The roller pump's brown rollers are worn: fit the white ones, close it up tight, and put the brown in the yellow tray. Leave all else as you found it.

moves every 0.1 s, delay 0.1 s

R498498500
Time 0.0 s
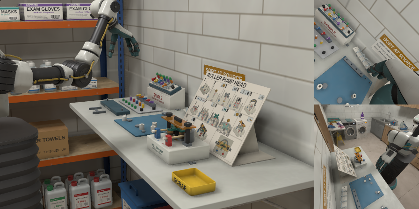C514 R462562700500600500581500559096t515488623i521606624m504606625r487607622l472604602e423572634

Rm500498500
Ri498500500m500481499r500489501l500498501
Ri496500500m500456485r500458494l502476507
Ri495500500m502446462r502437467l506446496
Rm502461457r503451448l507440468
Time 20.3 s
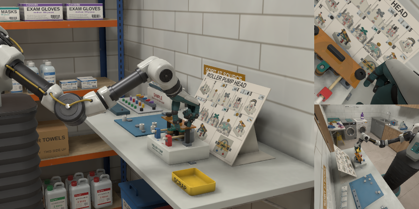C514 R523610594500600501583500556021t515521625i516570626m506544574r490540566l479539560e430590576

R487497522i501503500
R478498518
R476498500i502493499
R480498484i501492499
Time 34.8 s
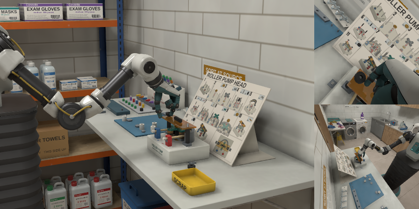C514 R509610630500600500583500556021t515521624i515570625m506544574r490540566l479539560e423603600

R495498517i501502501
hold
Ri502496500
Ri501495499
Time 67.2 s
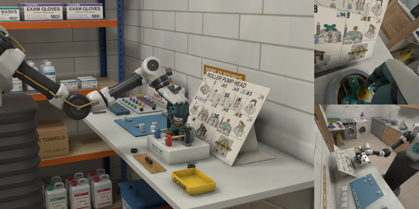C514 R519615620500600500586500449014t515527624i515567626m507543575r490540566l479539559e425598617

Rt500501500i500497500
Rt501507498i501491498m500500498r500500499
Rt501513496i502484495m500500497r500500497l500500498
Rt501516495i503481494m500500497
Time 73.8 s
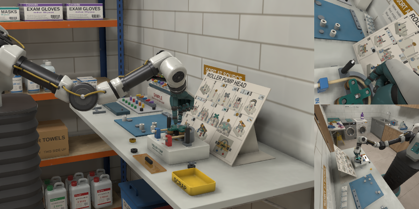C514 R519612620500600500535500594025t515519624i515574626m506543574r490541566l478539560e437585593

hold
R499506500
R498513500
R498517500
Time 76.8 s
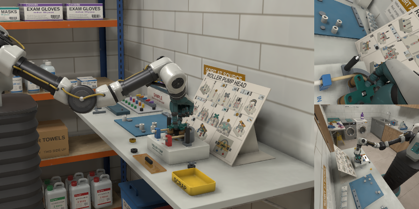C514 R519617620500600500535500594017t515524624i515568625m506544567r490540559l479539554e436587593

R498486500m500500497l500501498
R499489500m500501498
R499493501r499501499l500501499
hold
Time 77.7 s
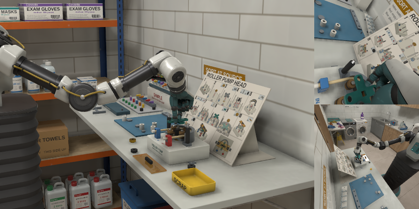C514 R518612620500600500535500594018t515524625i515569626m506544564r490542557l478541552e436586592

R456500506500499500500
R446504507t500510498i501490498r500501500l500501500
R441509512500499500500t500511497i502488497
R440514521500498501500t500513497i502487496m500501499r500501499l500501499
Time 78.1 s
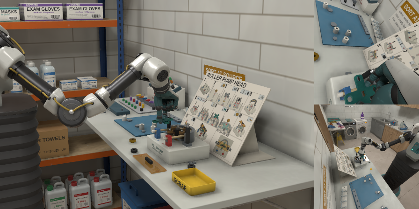C514 R502613623501600500535500594018t515524625i515568626m506544564r490542557l478541552e426599584

R447520534t501515496i502485495
R457525544t501517496i502484496
R469531551500499501500t502517496i503484496
R479534550500498500500t502516496i503485496
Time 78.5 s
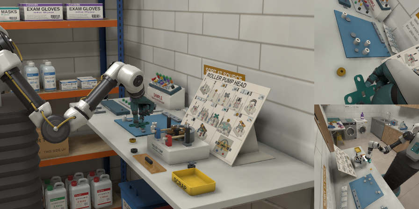C514 R481621635500600500533500594017t515524624i515567625m506545563r490543556l478542551e411613589

R487534537
R492532521t502517496i502484495
R497525508
R498516502t501513497i501487497
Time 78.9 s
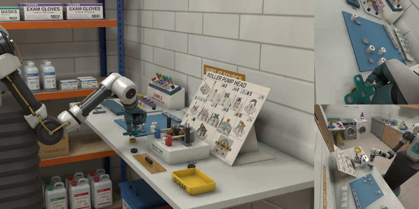C514 R475636651500600500532500595017t515525624i516568625m506545563r490543556l478542551e401619607

R499507501t500508498i500493498
Rt500507499i500494499
hold
Rt501507499m500499501r500500501l501500501
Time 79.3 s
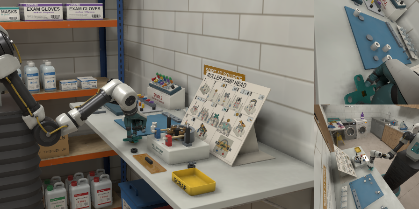C514 R475641652500600500532500595018t515524624i515568625m506545563r490543556l478542551e399620608

Ri501493498
hold
R499499500
hold
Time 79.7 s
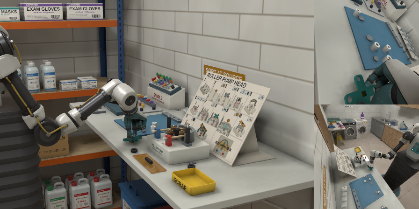C514 R475641652500600500532500595018t515524625i515568625m506544564r490543557l478542552e399620608

hold
Rt501505499i501495499
Rt500501500i500499500
Rt500498500i500501500
Rt500497500i500503500
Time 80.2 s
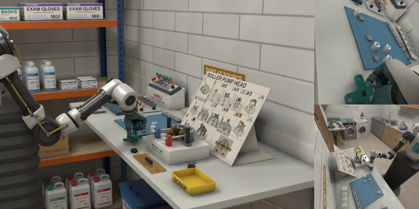C514 R475641652500600500532500595019t515523625i515569625m506544564r490543557l478542552e399620608

Ri500502500
hold
R499495501m500499503r500499502l500499501
R499487501m500499506r500498503l500498503
R501477499500504500500i500501500m500500506r500499503l500499502
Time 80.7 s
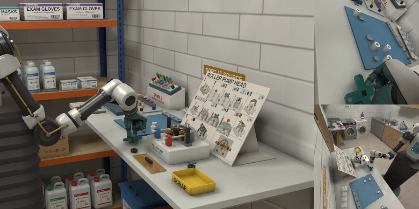C514 R475640652500600500532500595022t515521625i515571625m506544564r490543557l478542552e399620608

R506470494500514500500m500500506r500497504l501499506
R511466489500524500500m500500502r500498504
R516469484500531500500m500500502
R519473482500535500500t500501500m500500502r500500502
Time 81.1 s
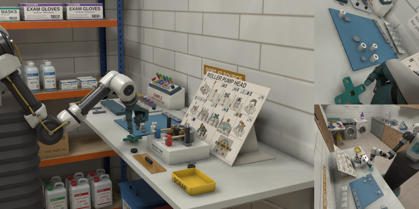C514 R478630649500600500549500587023t515521625i515572625m506543572r490539563l479539558e401618608

R520477481499537500500r500500502
R520481481499537500500m500500502
R520484482499537500500r500501501
R520486481499537499500r500501501
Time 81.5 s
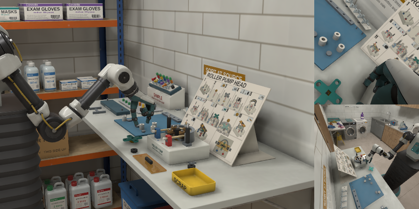C514 R486620641499600500585500552022t515522625i515573625m506543574r490539565l479540559e403617612

R521487481499537499500
R521489480499536500500
R522490479499537500500
R523492478499537500500
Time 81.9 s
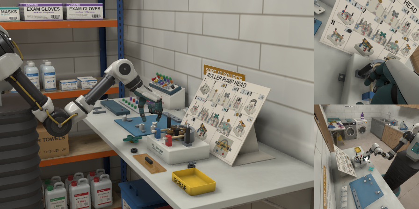C514 R495615633500600501600500502022t515522625i515573625m506543574r490540566l479540559e408613616

R526494476499537500500
R527497474499535499500
R525502476499529499500
R519504481499521500500
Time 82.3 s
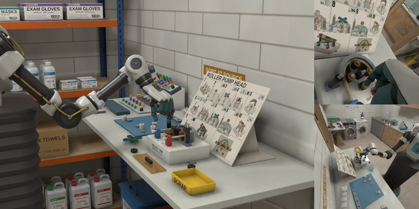C514 R506614622500600500587500451022t515522625i515573625m506543574r490540566l479540559e417605618

R510503489500511500500
R503500496500504499500
hold
hold
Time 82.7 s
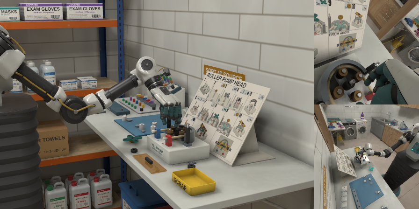C514 R512615617500600500576500435022t515522625i515573625m506543574r490540566l479540559e422602616

R498499501500500500500
hold
R499501500t500501500
R499506500t500506499i500494499m500500499r500500499
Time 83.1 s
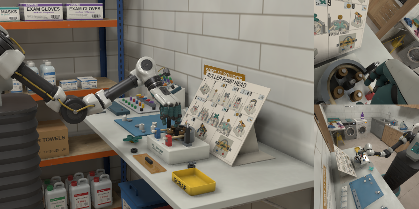C514 R511616617500600500576500435022t515522625i515573625m506543574r490540566l479540559e422602616

R498511501t500501500i500498500m500501500r500500501
R498513501t500507499i501494499m500500499r500500499
R498511501t500499500i500501500m500500501r500500501
R499506500t500506499i500494499m500500499r500500499
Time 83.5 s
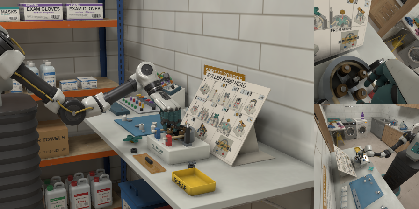C514 R511621617500600500576500435014t515527624i516568625m506543573r490540566l479540559e420603616

Rt500499500i500501500m500500501r500500501
Rt501506499i501495499m500500499r500500499l500500499
Rt500497501i500502501m500500501r500500501l500499501
Ri499502501
hold
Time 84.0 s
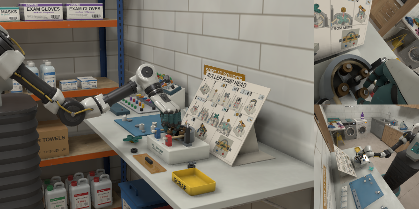C514 R512622617500600500576500435012t515528624i516567625m507543574r490540566l479539559e420604616

R498497501
hold
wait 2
Rt500506500i500495500
hold
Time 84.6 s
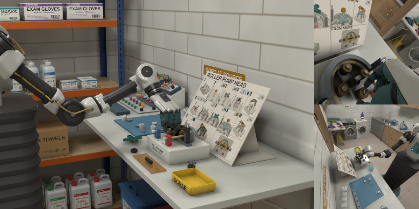C514 R511622617500600500576500435016t515526625i515568625m507543574r490540567l479539560e420604616

Rt500506500i500495500
Rt500505500i501495500
Rt500502499i500498499r500500499
Rt500507498i501493498m500500499r500501498l500501498
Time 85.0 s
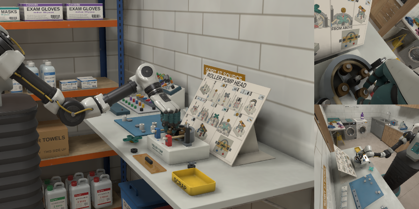C514 R511622617500600500576500435008t515531625i515564626m507543574r490540567l479539560e420604616

Rt501512496i502488496m500500497r500500497l501500497
Rt501514496i502486496r500500497l501500497
R499495500t501514496m500500497r500500497l501500497
R499487500m500500497r500500497
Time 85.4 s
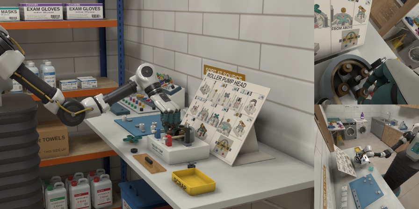C514 R511622617500600500576500435006t515532624i516563625m507543572r490540564l479539557e420604616

R499479500m500500497r500500497l500500498
R499475499m500500497r500500497l500500498
R500476492500499500500
R504481477500496500500t502514496m500500497r500501497l500501498
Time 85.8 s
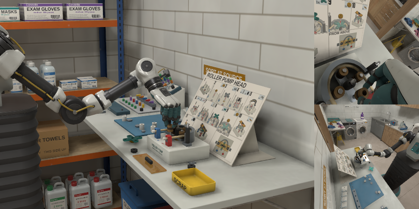C514 R512615616500600500576500435006t515532624i515562625m507544568r491540560l479539554e422602616

R509488462500493500500
R513494446500489500500m500500497l500501498
R515500439500486500500r499501499
R515503436500484500500
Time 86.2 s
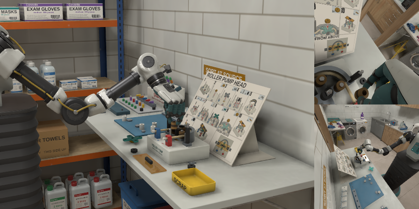C514 R515611602500600500582500442006t515533624i515563625m507544565r491541557l479540552e426601603

R515506437500483500500m500501499r499501499l500501499
R515508438500482499500
R515512437500482499500
R515515439500483499500r500502499
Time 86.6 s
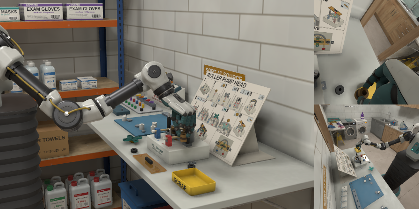C514 R522614574499600500593501464006t515533624i515563625m507544563r490542556l478541551e425597576

R514518441500484499500
R513522445500487499500
R511523452500490499500
R508521465500493499500
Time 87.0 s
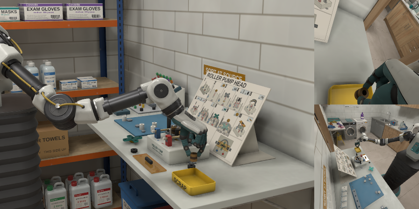C514 R528622550499600500599501486006t515533624i515563625m507545563r490543555l478542551e426589562

R504515480500496499500
R501507492
hold
hold
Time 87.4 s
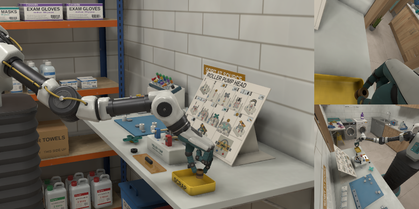C514 R531629539500600500600500493006t515533624i515563625m507545563r490543555l478542551e429583562

hold
hold
hold
R497499502
hold
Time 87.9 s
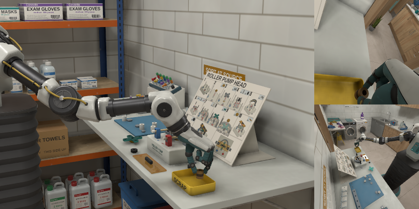C514 R531629539500600500600500493006t515533624i515563625m507545563r490543555l478542551e429583563

hold
hold
R497507501
R498517502
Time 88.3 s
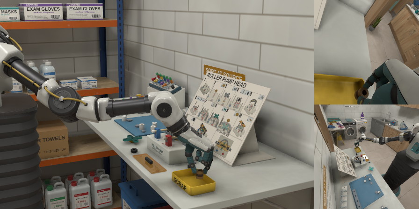C514 R531629539500600500600500493006t515533624i515563625m507545563r490543555l478542551e429584562

R498521502
R498518502
R497510501
R497503501
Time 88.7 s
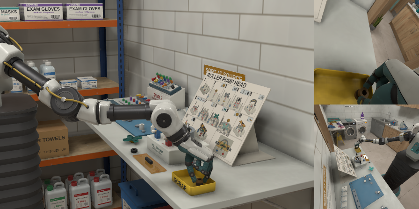C514 R531638539500600500600500493006t515533624i515563625m507545563r490543555l478542551e430584565

hold
hold
Rt501510497i501490497
R498498501t500503499i500496499
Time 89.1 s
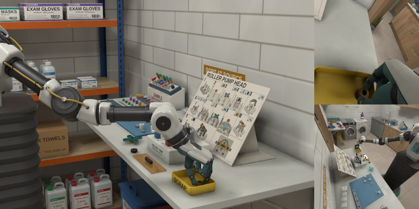C514 R531639539500600500600500493006t515533624i515563625m507545563r490543555l478542551e430584565

Rt500499500i500501500
Rt500497500i500503500
Rt500495500i500505500
Rt500494500i500506500m500500502r500498504l500499504
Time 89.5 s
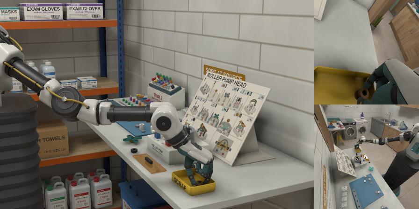C514 R531639539500600500600500493010t515530624i515565625m507545563r490543555l478542551e430584566

Ri500503500m500500506l500499503
Rt500498500r500498507l501498505
R497495501i500499500m499500506r500499504l500500503
R497487501m499500502l500500503
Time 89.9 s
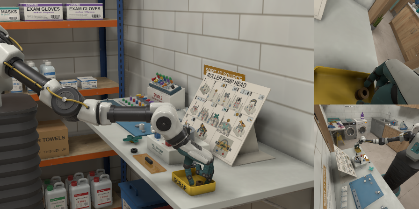C514 R531639539500600500600500493017t515525624i515569625m507544569r490541562l478540555e430584566

R497478501m500500502r500500502l500500503
R497469503500499500500m500500502r500500502l501500502
R495464507r500500502
R489461519500498500500m500500502r500500502l501500501
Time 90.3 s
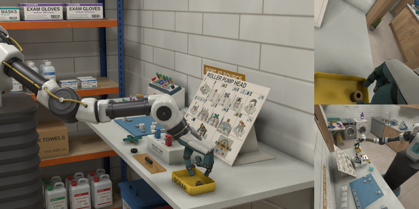C514 R531630540500600500600500494017t515525624i515569625m506544572r490541564l478540558e429584563

R483460531500496500500
R479462543500495500500m500500502l500499501
R477465553500494500500
R477471561501493501500
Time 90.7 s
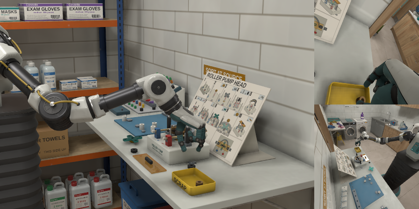C514 R524615554501600499600499499017t515525624i515569625m506544574r490541566l479539560e423588556

R479476567501492501500
R484482569501492501500
R488487572500492500500
R491493572500492500500
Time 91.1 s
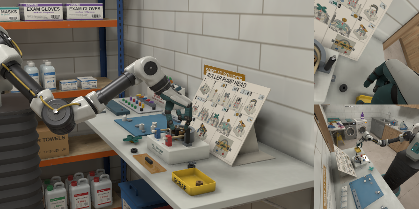C514 R517606581500600500600500510017t515525624i515569625m506544574r490541566l478539560e422594563

R494498572500493501500
R496505571500493501500
R498512569500494500500
R497518558500495500500
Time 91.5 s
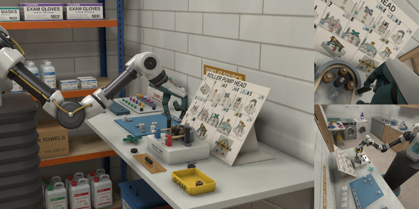C514 R516607611500600500598500520017t515525624i515569625m506544574r490541566l479539560e426600590

R496520543500497500500
R496516526500498500500
R497509512
R498502504
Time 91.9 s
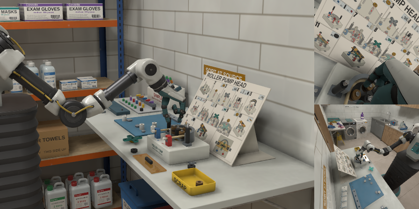C514 R515615627499600499597501524017t515525624i515569625m506544574r490541566l479539560e423603606

hold
hold
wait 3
R499498500
hold
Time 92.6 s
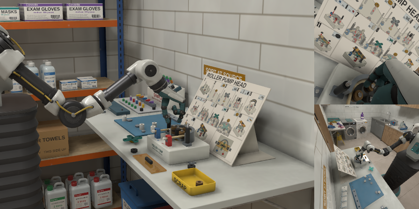C514 R515615627500600500597501524017t515525624i515569625m506544574r490541566l479539560e423603607

hold
R499499500
R499504500
R499510500501500499500
R499514500
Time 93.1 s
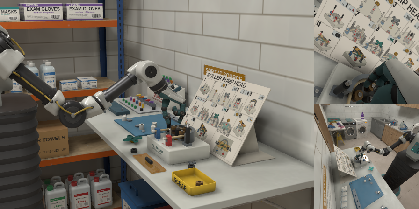C514 R515617627500600500597500524017t515525624i515569625m506544574r490541566l479539560e423603606

R498512500
R498507501
hold
hold
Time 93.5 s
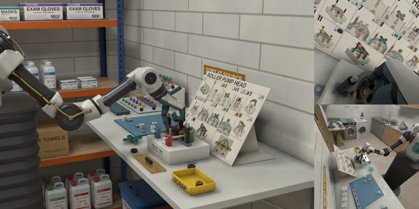C514 R515622627500600500597500524017t515525624i515569625m506544574r490541566l479539560e421605605

hold
Rt500505500i500495500
R499498500
Rt500505500i500495500
Rt500505500i500495500
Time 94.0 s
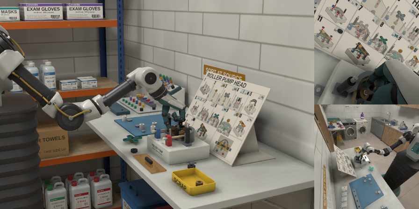C514 R516622627500600501597500524011t515529624i515565625m506544574r490541566l479539560e421605605

Ri500495500
Rt500503499i500496499
Rt501508497i502491497m500500497r500500498l500500498
Rt501514495i502486495r500500497l501500497
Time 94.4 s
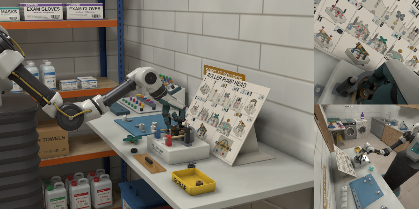C514 R516622627500600501597500524009t515530625i515562626m506544574r490541566l478539560e421605605

R498493500m500500497r500500497
R498483500t501515496i502487496m500500497r500500497l501501497
R499475499t502514496m500500497r500500497
R499474497m500500497r500500497l500500498
